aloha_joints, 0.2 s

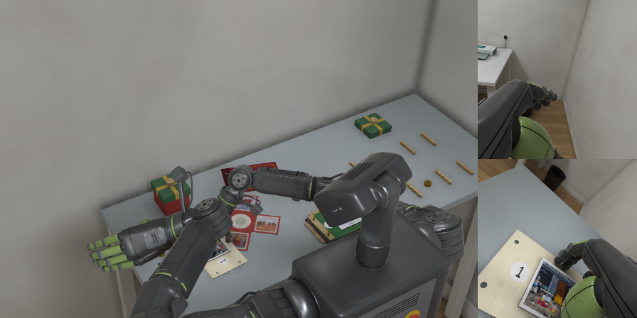R joints 68 1 -72 51 92 -65 -54, 535 96 817, 1 0 -100, -6 100 0, 82, tips 15 -2 124, 23 95 125, 6 95 125, -10 40 66, -21 40 60. L joints 20 122 19 143 -104 108 -22, 323 420 1214, 73 27 -62, 22 -96 -17, 96, tips 15 12 123, 21 -106 124, 4 -106 125, -13 -107 122, -28 -104 102. Torso joints 380. Base. Camera -654 688 2250, 67 -38 -64, -50 -87 0
[0.349, 2.132, 0.326, 2.494, -1.822, 1.892, -0.387, 1.00, 0.015, 0.012, 0.123, 0.021, -0.106, 0.124, 0.004, -0.106, 0.125, -0.013, -0.107, 0.122, -0.028, -0.104, 0.102, 1.195, 0.025, -1.256, 0.885, 1.600, -1.127, -0.948, 0.86, 0.015, -0.002, 0.124, 0.023, 0.095, 0.125, 0.006, 0.095, 0.125, -0.010, 0.040, 0.066, -0.021, 0.040, 0.060, 0.380, 0.000, 0.000, 0.000]

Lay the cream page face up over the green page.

[0.349, 2.132, 0.325, 2.494, -1.823, 1.892, -0.387, 1.00, 0.015, 0.012, 0.123, 0.021, -0.106, 0.124, 0.004, -0.106, 0.125, -0.013, -0.107, 0.122, -0.028, -0.104, 0.102, 1.194, 0.025, -1.255, 0.885, 1.601, -1.127, -0.949, 0.77, 0.015, 0.003, 0.124, 0.023, 0.090, 0.125, 0.006, 0.091, 0.125, -0.011, 0.040, 0.066, -0.021, 0.040, 0.060, 0.380, 0.000, 0.000, 0.000]
